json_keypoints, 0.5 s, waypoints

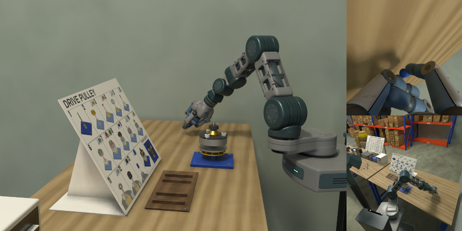R 483 -416 43, 51 -45 -73, 55 -49 68, 0, tips 0 23 127, 16 0 160, 0 -18 95, -16 0 160. Base. Camera 776 1394 473, -12 -97 -21, -99 12 1
{"arm": {"points": [422.0, -361.5, 130.8, 477.7, -411.1, 36.2, 488.6, -420.8, 49.9], "thumb": [0.0, 22.5, 127.4], "index": [16.3, 0.0, 159.6], "middle": [0.0, -17.6, 95.1], "ring": [-16.2, 0.0, 159.7]}, "base": [0.0, 0.0, 0.000]}

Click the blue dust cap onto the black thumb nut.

{"arm": {"points": [423.1, -361.1, 143.3, 477.3, -411.2, 48.2, 488.9, -420.7, 62.0], "thumb": [0.0, 27.6, 121.7], "index": [10.6, 0.0, 157.0], "middle": [0.0, -22.3, 95.0], "ring": [-10.5, 0.0, 157.0]}}
